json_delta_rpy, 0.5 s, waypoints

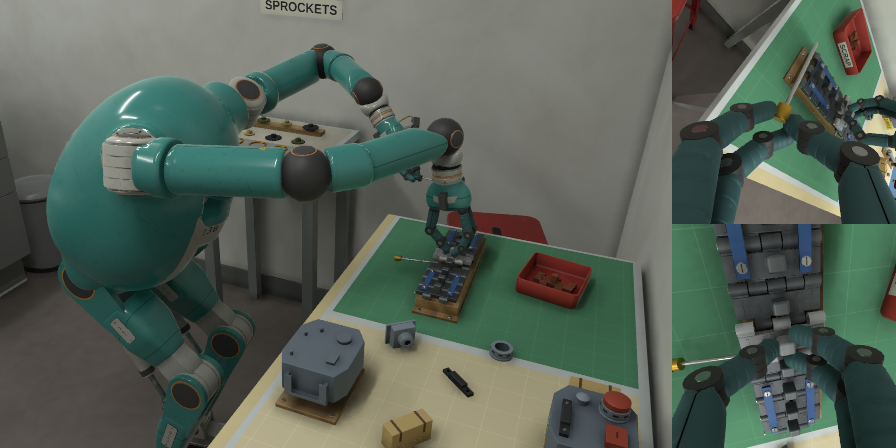R 666 -3 66, 17 -3 -98, 97 -15 17, 4, tips 0 -11 145, 12 12 147, -12 7 146. L 545 220 122, 61 -35 -71, 36 -67 65, 0, tips 0 8 145, 12 -13 146, -12 2 144. Base. Camera 740 -1138 675, -24 86 -45, 96 29 2

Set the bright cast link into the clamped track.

{"right": {"position": {"x": -0.3, "y": -0.1, "z": -11.2}, "rotation": {"roll": 0.0, "pitch": -0.1, "yaw": -0.2}, "grip": 0.00, "thumb": {"thumb_x": 0.0, "thumb_y": 7.6, "thumb_z": -3.2}, "index": {"index_x": 0.0, "index_y": -8.7, "index_z": -3.1}, "middle": {"middle_x": 0.0, "middle_y": -3.6, "middle_z": -1.5}}, "left": {"position": {"x": -0.1, "y": -0.1, "z": 0.2}, "thumb": {"thumb_x": 0.0, "thumb_y": -11.5, "thumb_z": -4.9}, "index": {"index_x": 0.0, "index_y": 16.0, "index_z": -7.1}, "middle": {"middle_x": 0.0, "middle_y": 4.3, "middle_z": -2.1}}, "base": {"forward": 0.1, "left": 0.0, "turn_left": 0.0}}
